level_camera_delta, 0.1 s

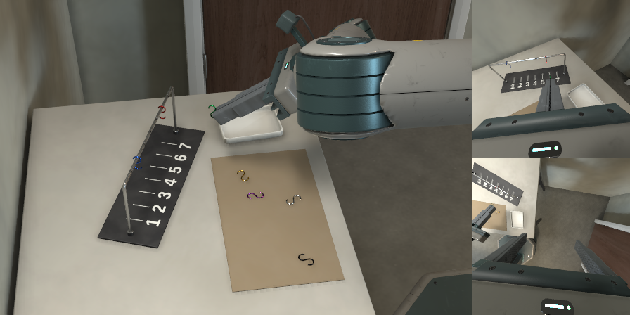R -30 573 1337, 0 100 0, -13 0 99, 128. L -29 818 1020, -76 62 18, 23 0 97, 1. Camera 927, -1 67 74, 100 1 0

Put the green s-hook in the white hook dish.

R500500500500500500500 L541511548494500475499
